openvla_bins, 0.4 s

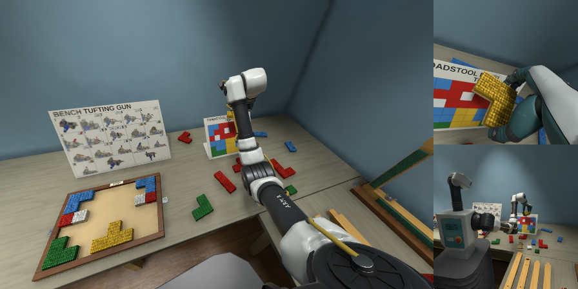R 106 -132 674, -5 73 68, 12 -68 73, 74, tips 15 3 125, 24 92 126, 6 92 125, -10 42 56, -22 42 51. Base. Head -26 38. Camera 600, 5 -72 -69

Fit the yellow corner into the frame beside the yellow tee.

128 128 128 128 128 128 157 128 128 128 128 128 128 128 128 128 128 128 128 128 128 128 73 163 177 128 128
